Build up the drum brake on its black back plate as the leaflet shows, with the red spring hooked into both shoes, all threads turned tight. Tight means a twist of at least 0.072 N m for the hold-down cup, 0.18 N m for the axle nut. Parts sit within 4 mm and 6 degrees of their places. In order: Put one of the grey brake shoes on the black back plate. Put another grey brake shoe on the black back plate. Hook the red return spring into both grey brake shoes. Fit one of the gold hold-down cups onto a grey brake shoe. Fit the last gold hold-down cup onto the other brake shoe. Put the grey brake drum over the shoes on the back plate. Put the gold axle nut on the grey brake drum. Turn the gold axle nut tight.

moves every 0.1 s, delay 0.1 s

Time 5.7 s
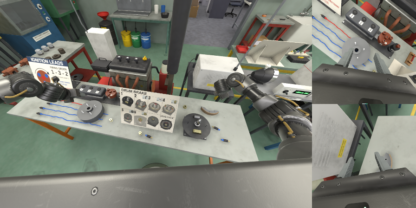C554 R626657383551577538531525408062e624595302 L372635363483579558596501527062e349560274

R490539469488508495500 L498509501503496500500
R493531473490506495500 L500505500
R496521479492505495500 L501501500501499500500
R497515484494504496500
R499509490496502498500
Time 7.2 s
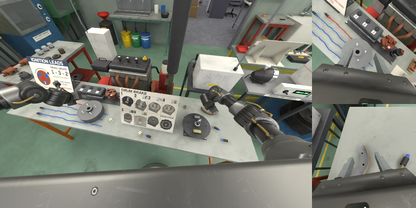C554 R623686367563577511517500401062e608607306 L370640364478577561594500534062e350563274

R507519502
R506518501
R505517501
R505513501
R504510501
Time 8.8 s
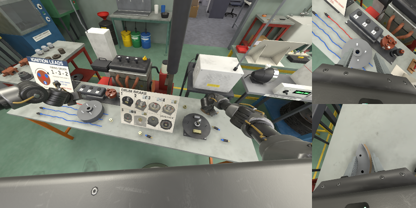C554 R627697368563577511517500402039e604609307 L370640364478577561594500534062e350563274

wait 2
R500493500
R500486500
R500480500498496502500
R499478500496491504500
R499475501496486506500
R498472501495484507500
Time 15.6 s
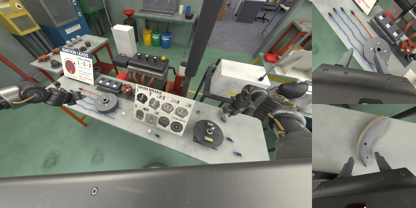C554 R642693355500600500600500501062e618593309 L370640364478577561594500534062e349563274

R500511501
R500507501
R501504501
R501503500
hold
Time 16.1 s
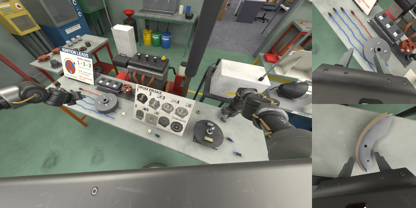C554 R642697355500600500600500501062e611596312 L370640364478577561594500534062e350563274

hold
R500500500500500500465
R500500500
hold
hold
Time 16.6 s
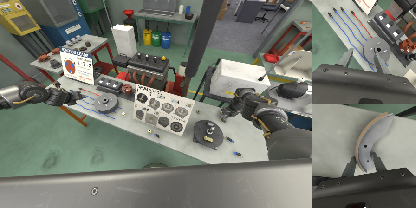C554 R642697356500600500600500501039e611596312 L370640364478577561594500534062e350563274

hold
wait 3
R500494499e520491492
R500487500500501500500e533484486
R501483501500505500500
R500483500500510500500
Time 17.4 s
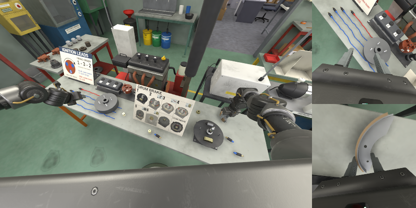C554 R642694355500600500600500500038e619592308 L370640364478577561594500534062e350563274

R499484500501515500500
R499484500501518500500
R498485499500519501500
R498485498500519501500
R496485497500519500500
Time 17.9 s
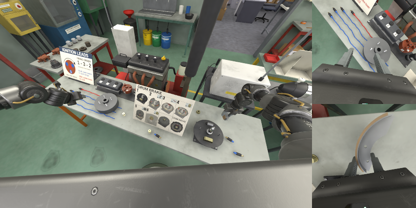C554 R642686355500600500596500472038e627588304 L370640364478577561594500534062e350563274

R496485496500520500500
R494486496500520500500
R494486495500520500500
R493487495500519500500
R493488494500519500500
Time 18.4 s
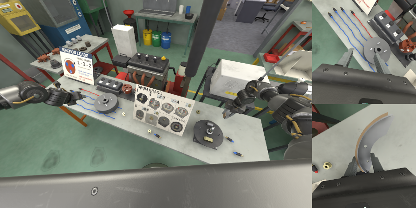C554 R639679353500600500581500441038e634585298 L370640364478577561594500534062e350563274

R492489492500519500500
R492490491500520500500
R491491491500520500500
R491491490500520500500
R491492490500519500500e509494491
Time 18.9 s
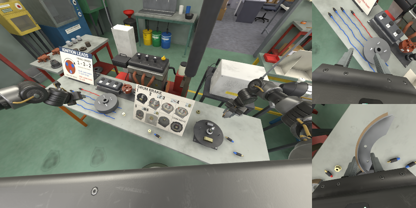C554 R635675349500600500556500417038e638585293 L370640364478577561594500534062e349563274

R492492489500519500500e509491493
R491493489500519501500e509490493
R491493489500520501500e508491493
R491494489500520500500e507492494
R491494489500520500500e506494495
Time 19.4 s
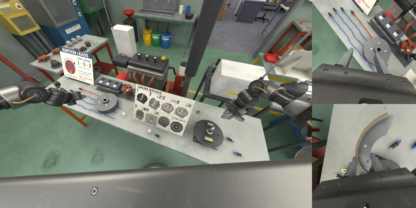C554 R631671345500600500528500404038e642581289 L370640364478577561594500534062e350563274

R491494489500519500500e506494494
R492493488500520500500e506492495
R492494488499520500500
R491495488500520500500
R491495488500519500500
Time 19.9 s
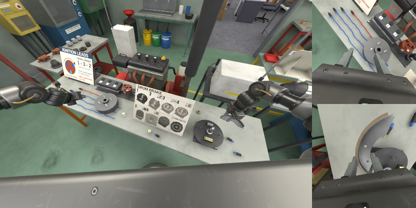C554 R627669339500600500493500400038e645578286 L370640364478577561594500534062e350563274

R492495488500519500500e505495494
R491495489500519500500e504494496
R491496488500519500500e504494496
R491496488499520500500
R491497488499520501500
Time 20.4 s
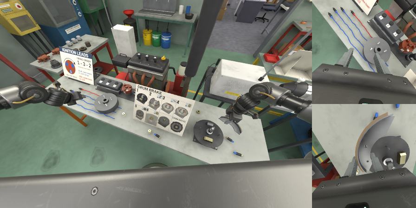C554 R622666333500600501457501410038e647576282 L370640364478577561594500534062e349563274

R491498488500520500500
R491499487500519500500
R491500488500519500500
R491502488500520500500
R491504489500520500500
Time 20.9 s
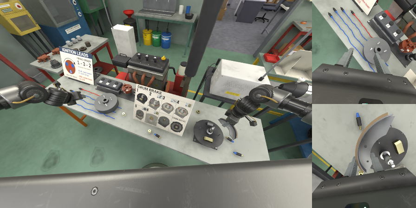C554 R617666327500600500429500430038e649576280 L370640364478577561594500534062e349563274

R492506490499519500500
R494509491499519500500
R495512493500519500500
R497513495500519500500
R498513497500519500500
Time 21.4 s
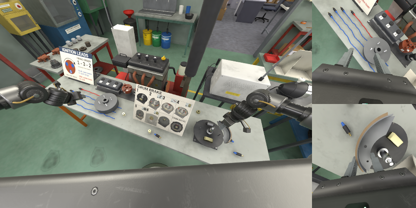C554 R614671322500600500409500458038e648579279 L370640364478577561594500534062e350563274

R499512498500517500500
R499510499500513500500
R500506500500509500500
R500504500500507500500
R500503500500505500500
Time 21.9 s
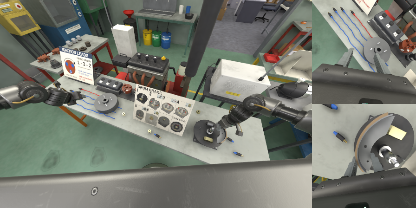C554 R614676322500600500402500481038e647582278 L370640364478577561594500534062e349563274

hold
hold
hold
R499500500
R499502502500501501500
R499504502
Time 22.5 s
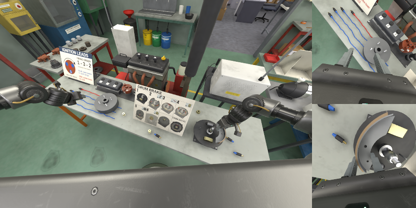C554 R613677322500600500401500484038e647582279 L370640364478577561594500534062e349563274

R499505502
R499505501
R500506500
R500506500
R500505500
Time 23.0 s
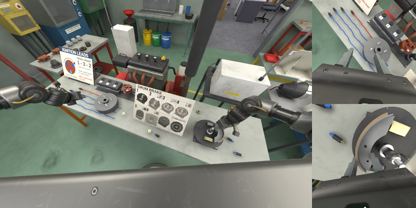C554 R613680323500600500401500485038e646584279 L370640364478577561594500534062e350563274

R500505500
R500505499
R500506499
R500505500
R500505500
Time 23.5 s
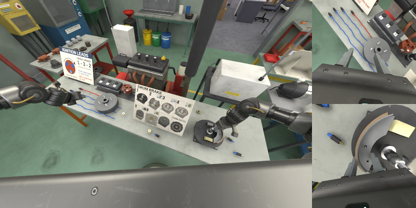C554 R613683323500600500401500485038e646586279 L370640364478577561594500534062e349563274

R500505500
R500504499
hold
hold
R500501500500500500512
hold
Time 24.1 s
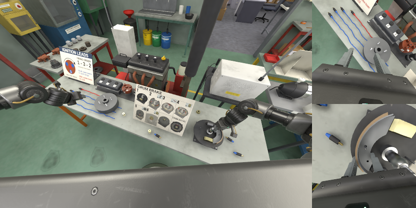C554 R613685323500600500401500485038e645586280 L370640364478577561594500534062e350563274

hold
hold
hold
hold
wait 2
R500494500 L500498500
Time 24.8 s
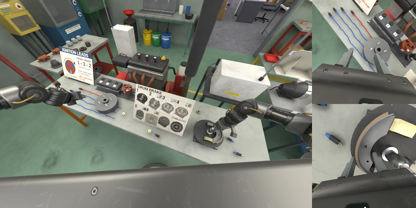C554 R613685323500600500401500485050e645587280 L370640364478577561594500534062e350563274

R500486500 L500495500
R500477500 L500492500
R500472499 L500490499
R500466500e506482500 L500491499
R500464500e506480501 L500492500
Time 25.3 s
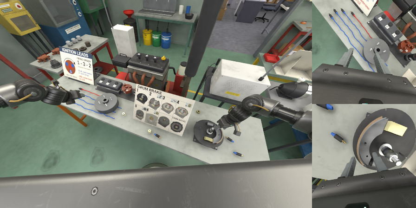C554 R613675323500600500401500485050e647583279 L370636364478577561594500534062e349562274

R500469500e505480502 L500495500
R501477500e504484501 L500497501
R500485500e502487503
R500492500
R500497500
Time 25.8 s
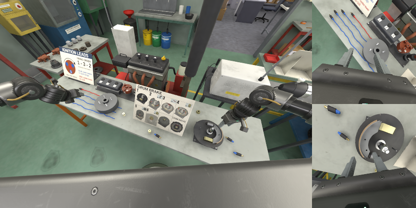C554 R613663323500600500401500485050e650573279 L370635364478577561594500534062e349561274

hold
hold
hold
B500500498
B500500492
B500500482
